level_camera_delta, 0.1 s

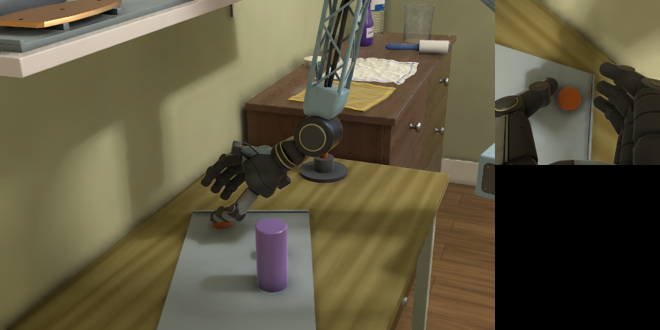R -85 602 1216, -76 61 23, -2 -36 93, 59, tips 0 -42 176, 30 40 178, 0 40 178, -30 39 178. Camera 675, -1 39 92, 100 4 0

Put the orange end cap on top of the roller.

R500512500499499501499t500500500i500500500m500499500r500500500
